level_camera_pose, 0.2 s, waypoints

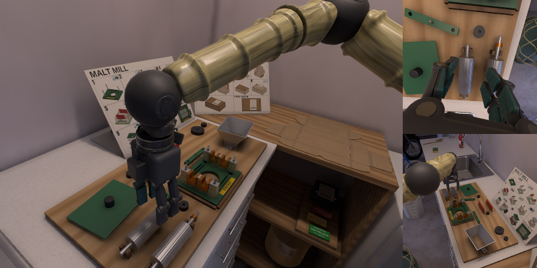R -61 355 317, 1 100 0, 72 -1 -69, 56. Base. Camera 1363, 4 50 87, 100 -9 0
R485589329501600500572499431056 B500500500

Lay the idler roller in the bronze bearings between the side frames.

R482590326500600500582500443056
